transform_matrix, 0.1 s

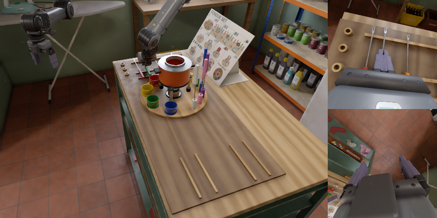R 554 -106 124, 0 0 -100, 0 -100 0, 94. L 269 309 45, -54 -41 -73, -60 80 0, 2. Base. Camera 1387 778 735, -72 -22 -65, -30 95 0
right matrix: 1.000 0.000 0.000 0.554 0.000 -1.000 0.000 -0.106 0.000 0.000 -1.000 0.124; gripper: 0.094
left matrix: -0.583 -0.603 -0.545 0.269 -0.440 0.798 -0.413 0.309 0.683 -0.001 -0.730 0.045; gripper: 0.002
base: 0.000 0.000 0.000

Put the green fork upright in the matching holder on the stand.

right matrix: 1.000 -0.001 0.000 0.554 -0.001 -1.000 0.000 -0.106 0.000 0.000 -1.000 0.124
left matrix: -0.619 -0.592 -0.516 0.273 -0.451 0.806 -0.384 0.321 0.643 -0.006 -0.766 0.064; gripper: 0.000
